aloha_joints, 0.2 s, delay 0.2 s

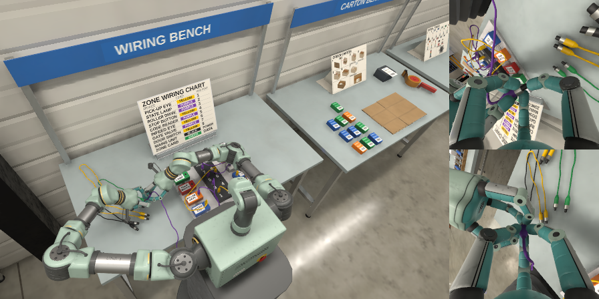R joints 76 9 -72 106 -128 78 -17, 430 186 179, 6 68 -73, -1 -73 -69, 8, tips 0 -14 146, 10 6 146, -9 5 146. L joints 111 63 -121 113 -67 58 104, 431 206 150, 0 -64 -77, 0 77 -64, 14, tips 0 14 131, 13 -8 131, -13 -8 131. Torso joints 373. Base. Camera -242 334 1332, 49 -40 -77, -54 -84 9
[1.940, 1.107, -2.107, 1.977, -1.165, 1.018, 1.823, 0.10, 0.000, 0.014, 0.131, 0.013, -0.008, 0.131, -0.013, -0.008, 0.131, 1.327, 0.151, -1.254, 1.847, -2.230, 1.356, -0.291, 0.06, 0.000, -0.014, 0.146, 0.010, 0.006, 0.146, -0.009, 0.005, 0.146, 0.373, 0.000, 0.000, 0.000]

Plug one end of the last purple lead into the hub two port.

[1.940, 1.108, -2.107, 1.978, -1.164, 1.018, 1.822, 0.00, 0.000, 0.013, 0.130, -0.002, -0.006, 0.121, 0.002, -0.006, 0.122, 1.328, 0.152, -1.253, 1.847, -2.230, 1.356, -0.291, 0.00, 0.000, 0.003, 0.137, -0.010, -0.006, 0.132, 0.012, -0.008, 0.131, 0.373, 0.000, 0.000, 0.000]
